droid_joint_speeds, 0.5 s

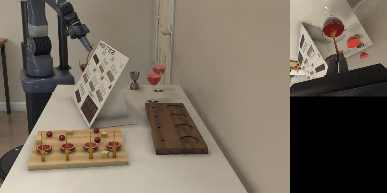R joints -22 1 110 23 36 -37, 416 202 1034, 43 42 -80, -70 71 0, 7. Torso joints 442. Base. Camera 2107 -201 1348, -88 37 -31, 38 93 3

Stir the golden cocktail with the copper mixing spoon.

[-0.05, -0.09, 0.08, -0.05, -0.01, 0.09, 1.00, 0.000, 0.000, 0.000, 0.000]
